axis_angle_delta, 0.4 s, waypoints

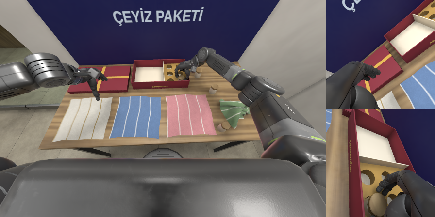R 621 -126 65, 0 0 -100, 55 84 0, 48, tips 16 15 124, 24 78 126, 7 78 126, -10 40 62, -21 39 57. L 401 293 212, 0 0 -100, -100 0 0, 96, tips 15 12 123, 21 -106 124, 4 -106 125, -13 -107 122, -28 -104 102. Base. Head 0 60. Camera 65 1 614, 49 0 -87, 0 -100 0

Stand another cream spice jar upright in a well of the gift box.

right position: 0.0 0.0 1.9; gripper: 4.8; thumb: 0.0 0.0 0.0; index: 0.0 0.0 0.0; middle: 0.0 0.0 0.0; ring: 0.0 0.0 0.3; little: 0.0 0.0 0.3
left position: 0.0 0.0 0.0
